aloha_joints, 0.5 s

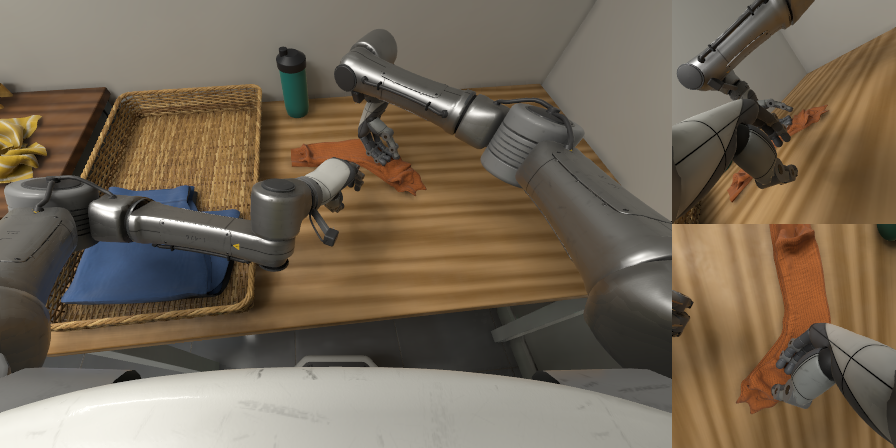R joints 67 23 -60 69 69 -104 6, 653 -133 828, -51 -58 -63, 42 47 -78, 25, tips 15 30 134, 25 71 135, 6 71 135, -12 71 132. L joints 50 41 -85 129 -7 -65 80, 514 -24 850, 31 -22 -93, -76 53 -38, 38, tips 14 -23 134, 25 -77 135, 7 -78 135, -11 -78 132. Torso joints 677. Base. Head 0 58. Camera 125 1 1361, 52 0 -85, 0 -100 0
[0.876, 0.721, -1.486, 2.249, -0.126, -1.141, 1.401, 0.37, 0.014, -0.023, 0.134, 0.025, -0.077, 0.135, 0.007, -0.078, 0.135, -0.011, -0.078, 0.132, 1.169, 0.408, -1.055, 1.211, 1.208, -1.823, 0.108, 0.24, 0.015, 0.030, 0.134, 0.025, 0.071, 0.135, 0.006, 0.071, 0.135, -0.012, 0.071, 0.132, 0.677, 0.000, 0.000, 0.000, 0.002, 1.014]

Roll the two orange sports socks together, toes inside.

[0.876, 0.721, -1.486, 2.249, -0.126, -1.142, 1.401, 0.37, 0.014, -0.023, 0.134, 0.025, -0.078, 0.135, 0.006, -0.077, 0.135, -0.011, -0.078, 0.132, 1.105, 0.515, -0.952, 1.439, 1.177, -1.711, 0.166, 0.24, 0.016, 0.030, 0.134, 0.025, 0.071, 0.135, 0.006, 0.071, 0.135, -0.012, 0.071, 0.132, 0.677, 0.000, 0.000, 0.000, 0.002, 1.013]
